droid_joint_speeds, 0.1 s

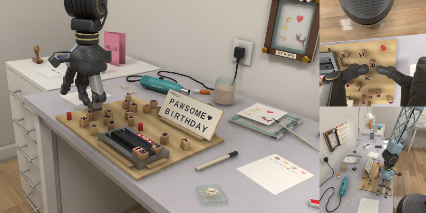R joints 14 34 16 133 -32 17 -49, 524 1 51, 0 0 -100, 18 98 0, 18, tips 0 -22 158, 30 122 159, 0 20 160, -30 125 157. Torso joints 477. Base. Camera 75 -712 399, 66 65 -38, 72 -70 5

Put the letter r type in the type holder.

[-0.02, 0.02, -0.02, 0.00, -0.01, -0.02, 0.01, 0.88, 0.000, 0.000, 0.000, 0.000, 0.000, 0.000, 0.000, 0.000, 0.000, 0.000, 0.000, 0.000, 0.000, 0.000, 0.000, 0.00]
